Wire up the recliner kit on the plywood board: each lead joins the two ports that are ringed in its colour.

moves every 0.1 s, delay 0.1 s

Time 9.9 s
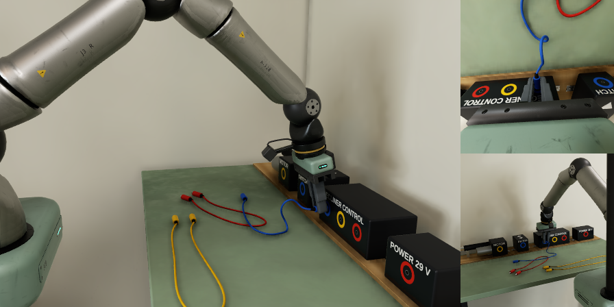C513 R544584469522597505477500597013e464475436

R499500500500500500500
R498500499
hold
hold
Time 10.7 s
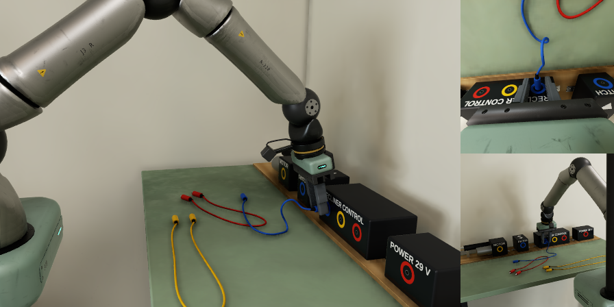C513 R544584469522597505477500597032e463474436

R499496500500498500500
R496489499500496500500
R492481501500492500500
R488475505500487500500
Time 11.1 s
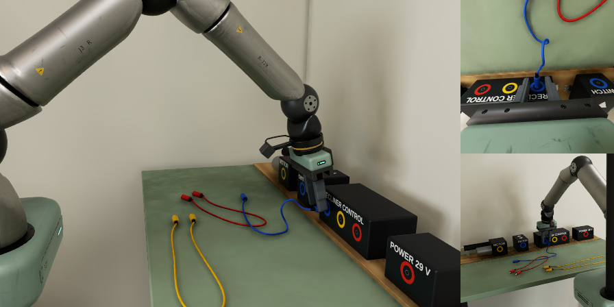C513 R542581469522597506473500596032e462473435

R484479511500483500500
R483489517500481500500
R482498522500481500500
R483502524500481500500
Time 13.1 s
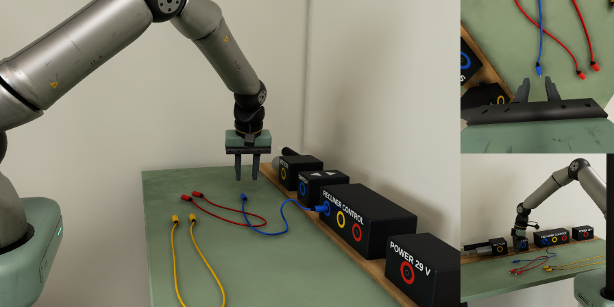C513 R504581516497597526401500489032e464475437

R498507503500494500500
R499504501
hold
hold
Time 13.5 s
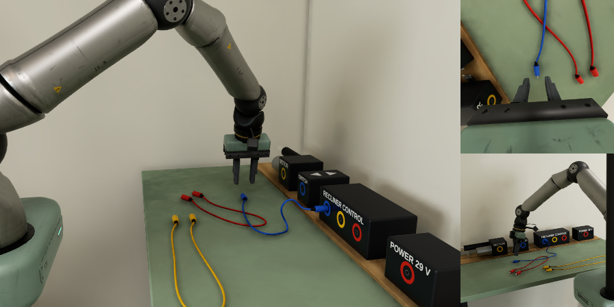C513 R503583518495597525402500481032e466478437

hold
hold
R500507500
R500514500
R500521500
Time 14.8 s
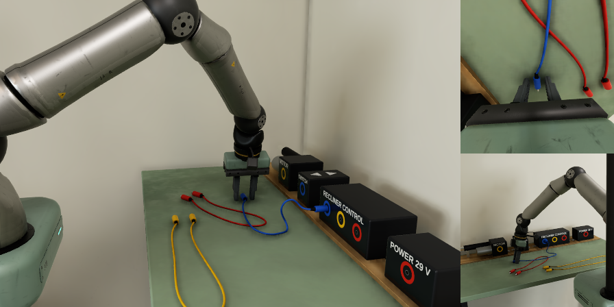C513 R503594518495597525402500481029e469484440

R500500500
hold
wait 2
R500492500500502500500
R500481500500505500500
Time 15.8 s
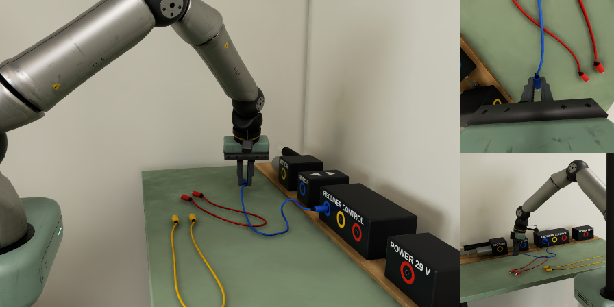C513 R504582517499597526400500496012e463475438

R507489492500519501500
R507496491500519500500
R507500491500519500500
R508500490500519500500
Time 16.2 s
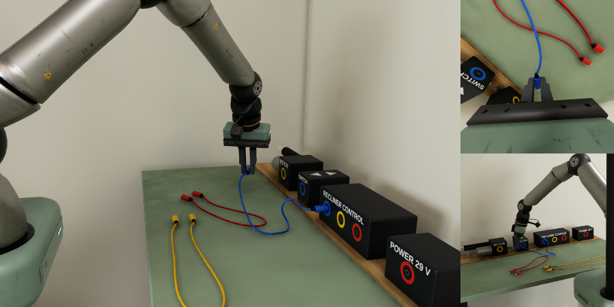C513 R507575513507597525404500528012e457468439

R507500490499519500500
R507500490499519500500
R507500490500519499500
R507500490500519499500
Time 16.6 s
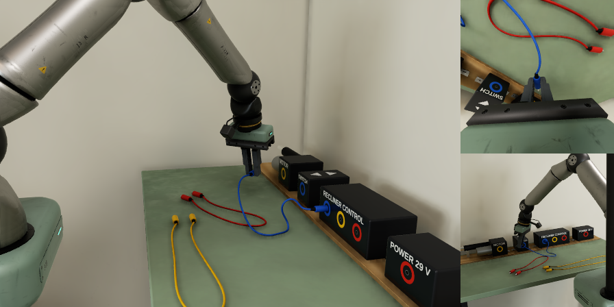C513 R510575510513597522414500551012e454467441

R507499490500519500500
R507500490500519500500
R507500490500519500500
R507500490500519500500
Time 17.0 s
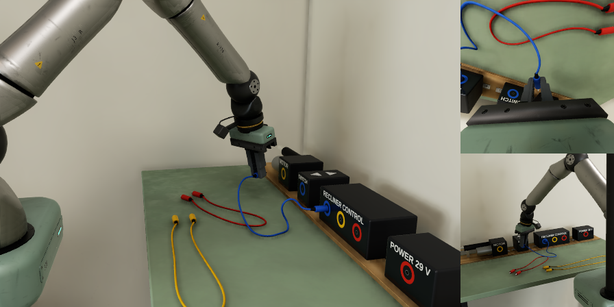C513 R513575505520597517435500576012e449465445

R507500490500519500500
R507501490500519500500
R509503493499519500500
R511505496499517500500
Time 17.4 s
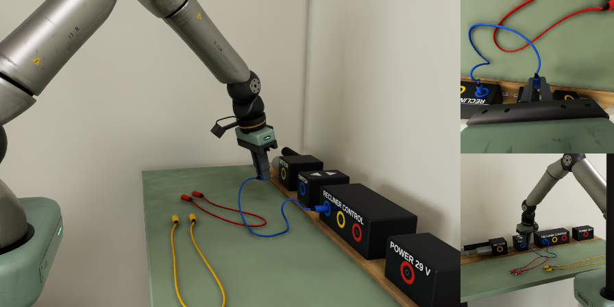C513 R516575501523597512457500590012e447464448

R510505499500513500500
R507504499500508500500
R504502500500504500500
hold
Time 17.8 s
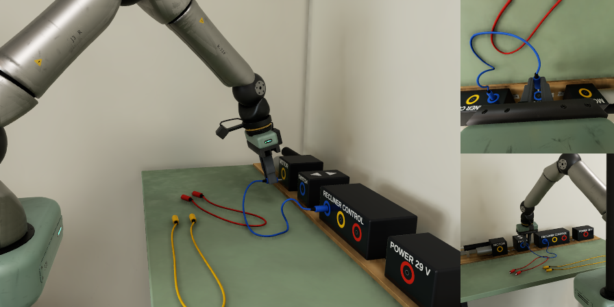C513 R520577500525597506476500597012e447467452

R500500500
hold
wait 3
R506504502
R513508503
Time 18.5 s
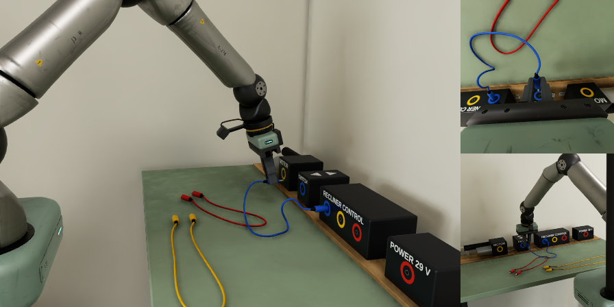C513 R521578500525597506477500597012e447468453

R519512504
R522513505
R522510505
R520506504
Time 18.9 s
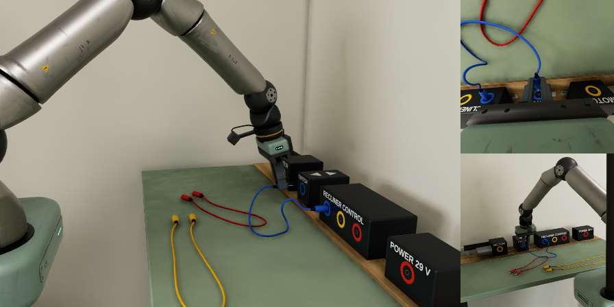C513 R528582502525597506477500597012e453474455

R517503504
R516501503
R514500503
R514500503
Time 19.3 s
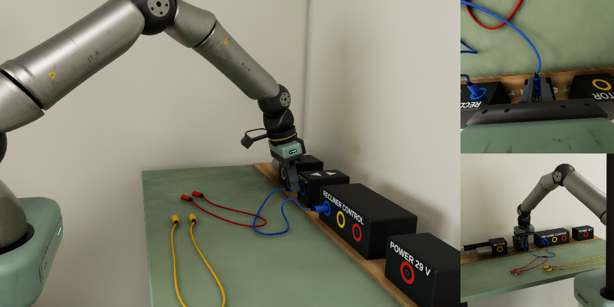C513 R535584503524597505477500597012e457480456

R513500503
R510500502501500498500
hold
hold
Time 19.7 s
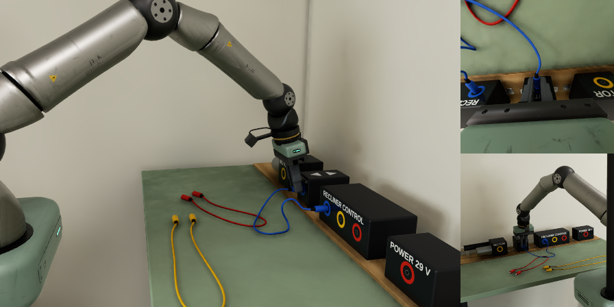C513 R536584504522597505477500597012e459482456

R507500502501500498500
R504500501501500499500
R501500500500500499500
R499500500500500500500
R498500499
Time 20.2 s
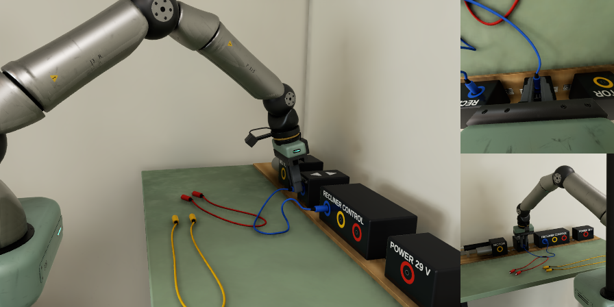C513 R536584504523597505477500597012e459482456

hold
hold
R498500499499500500520
hold
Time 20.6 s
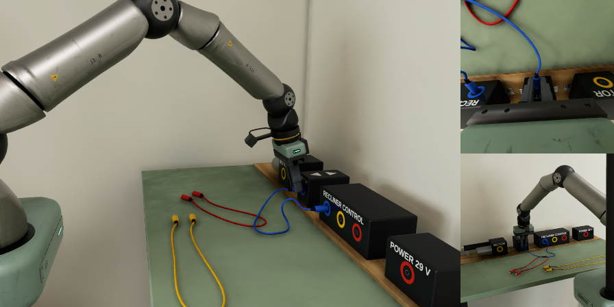C513 R536584504523597506477500597012e459481456

hold
hold
R500499501
R498493500500498501500
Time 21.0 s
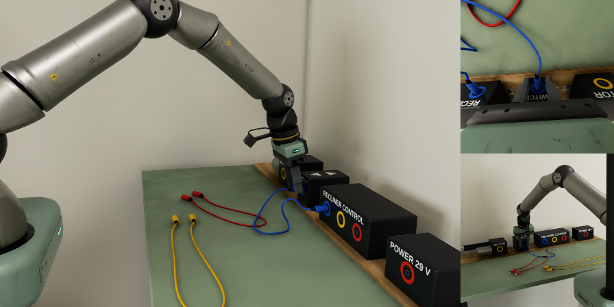C513 R536584503523597505477501597032e458481456

R494486500500494500500
R490478500500489500500
R486475501500485500500
R484482502500483500500
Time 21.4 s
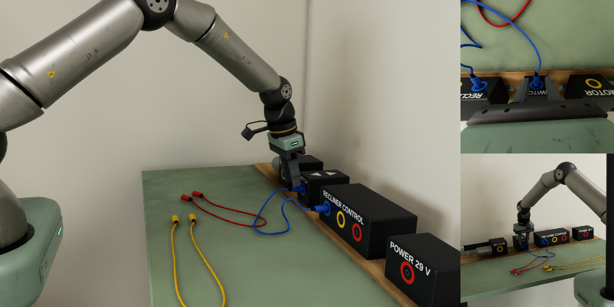C513 R533578504522597507468501595032e456477453

R481493505500482500500
R481499507500482500500
R481501507500482500500e501494488
R481502508501482500500e502495488
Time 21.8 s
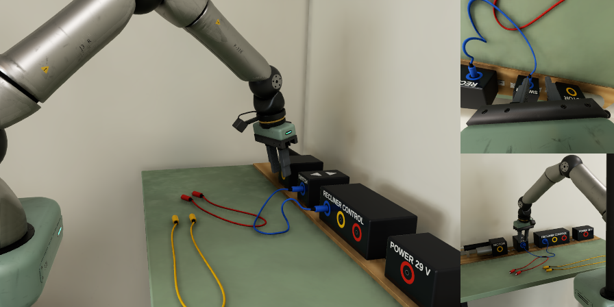C513 R526573505520597512444501583032e454471448

R482502507501482500500
R481502507500482500500
R481503507500482500500
R481502507500482500500
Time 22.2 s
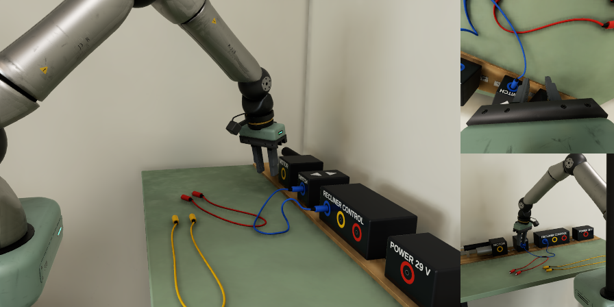C513 R516574509515597519421501562032e454468443

R481502507500481500500
R480502507500482500500
R481502507501482501500
R480502507501482501500
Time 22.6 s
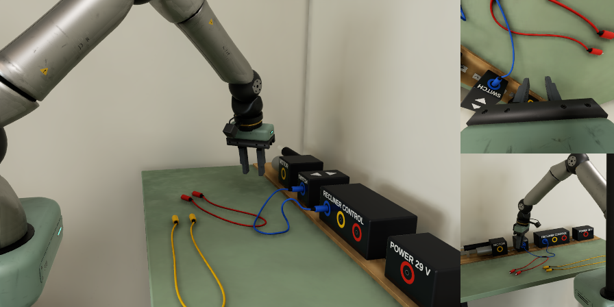C513 R509575511510597522409501541032e455468441

R481503506500482500500
R480502507500482500500
R481503507500482500500
R481503507500482500500
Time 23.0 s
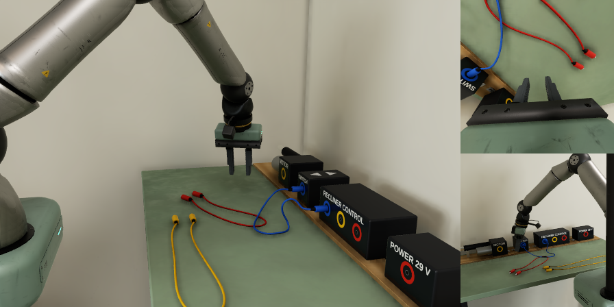C513 R500576514503597524401500514032e456468438

R480502507500481500500
R481502506501482500500
R481502506501482501500
R480502506500482501500
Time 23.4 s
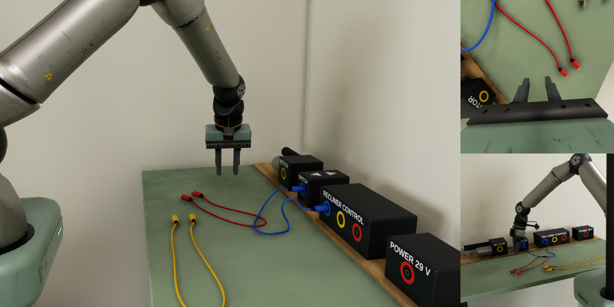C513 R491577517497597525401501486032e458469437

R481502506500482500500
R481502506500482500500
R481502506500482500500
R480503506500482500500
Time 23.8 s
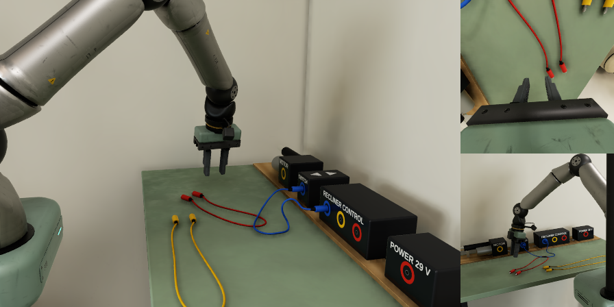C513 R483578520490597523409500459032e460471437

R481503506501482501500
R483505505501482501500
R487508504500484500500
R491509503500488500500
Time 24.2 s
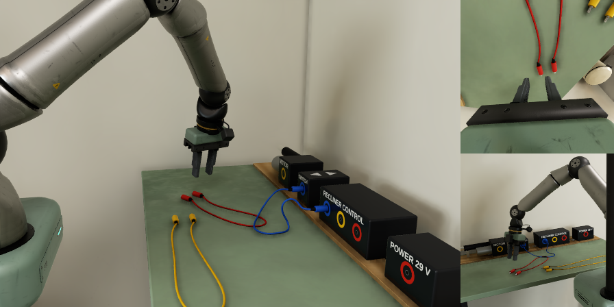C513 R475580522483596520424500435032e462474438

R496509501500492500500
hold
R500502500500499500500
R500500500
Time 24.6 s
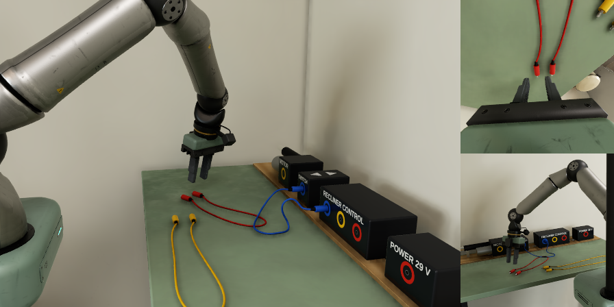C513 R472583523481597517433500426032e464477439

R500500500
hold
hold
R500507500
R500515500
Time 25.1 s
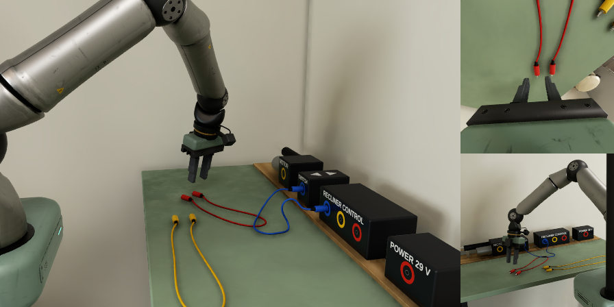C513 R472583523481597517433500426032e464477439

R500522500
R500523500500501500500
R500518500
R500511500
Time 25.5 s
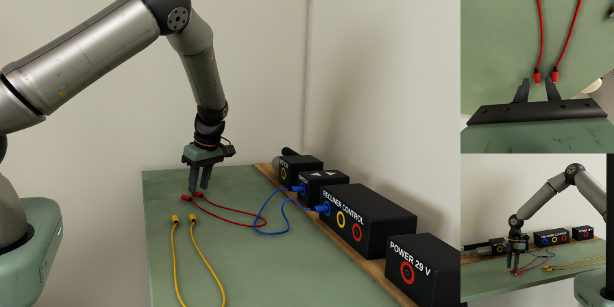C513 R472591523481597518432500426032e466481442

hold
hold
R500500500500500500468
hold
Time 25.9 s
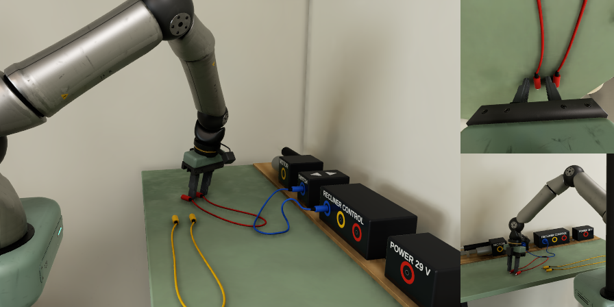C513 R472594523481597518432500426032e467482443

hold
hold
hold
hold
R500492500500502500500
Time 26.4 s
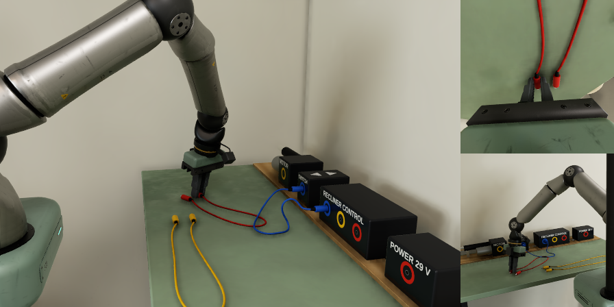C513 R472594523481597518432500426013e467483443

R501483500500504500500
R501469499500508500500
R503459496500513500500
R507462489500516500500
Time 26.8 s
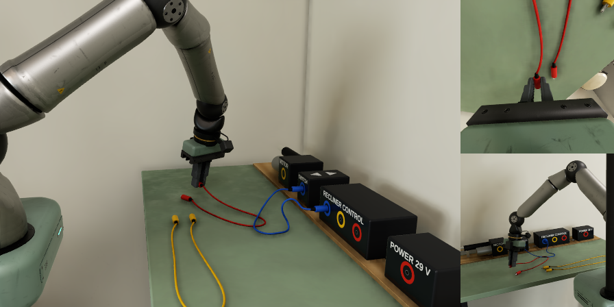C513 R473584523483597520426500433013e464477441

R512473482500518500500
R516486476500518501500
R519495472500518501500
R520500470500518500500
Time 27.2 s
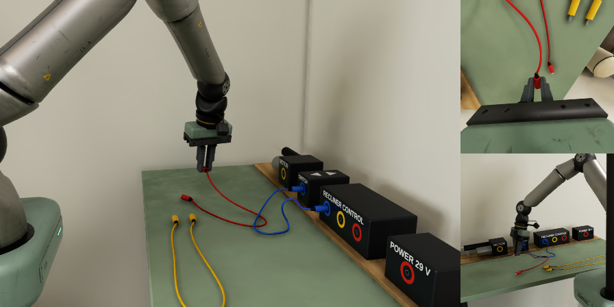C513 R478574514488596524410500456013e457467432

R520500470500518500500
R519500470500519500500
R520500469499519500500
R519500469499518500500
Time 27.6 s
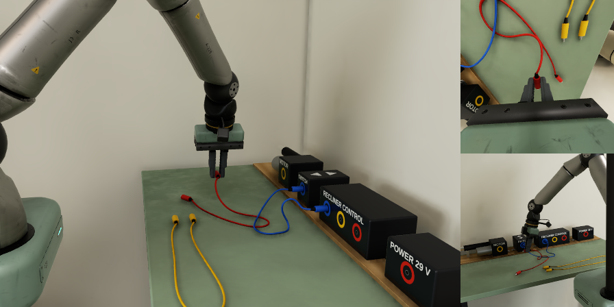C513 R487574501495596526401500483013e454462425

R520500469500518500500
R520500469500518500500
R520500469500518500500
R520500469500518500500
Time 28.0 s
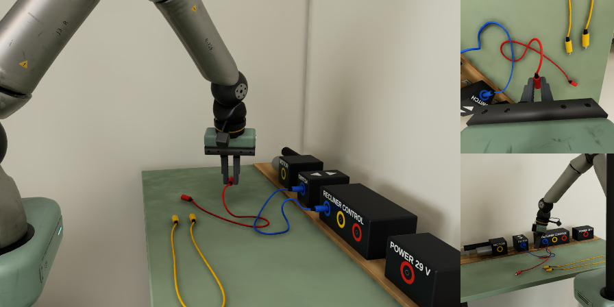C513 R496574487502596526401499511013e451458420

R520500469500519499500
R519500469500519500500
R520500469500518500500
R520499469499518500500
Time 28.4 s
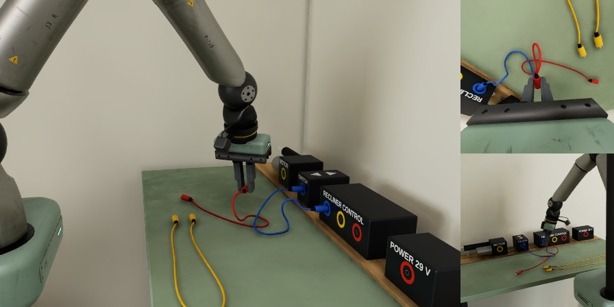C513 R505574473510596525408499538013e449456416

R519499469499518500500
R520500469500518500500
R520500468500519499500
R519500468500519499500
